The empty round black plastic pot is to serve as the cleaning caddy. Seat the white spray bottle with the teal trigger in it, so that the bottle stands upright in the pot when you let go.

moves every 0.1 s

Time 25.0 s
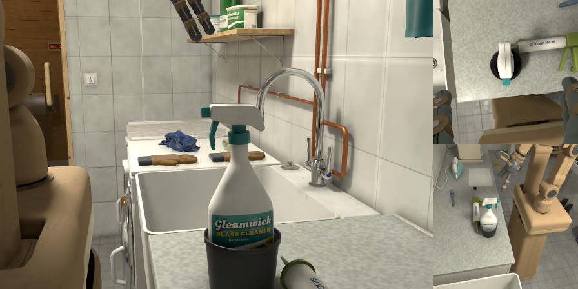C511 R494493422544589507514500401106t500436623i510563623m490563623e418452405

hold
hold
hold
hold
hold
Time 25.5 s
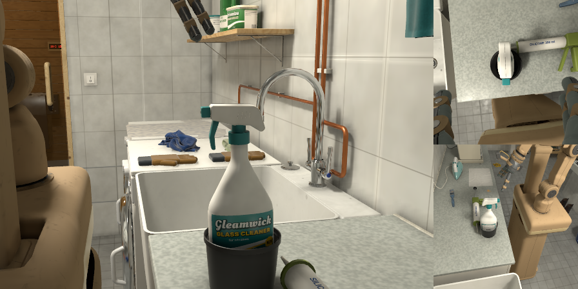C511 R494493422544589507514501401106t500436623i510563623m490563623e418452405

done
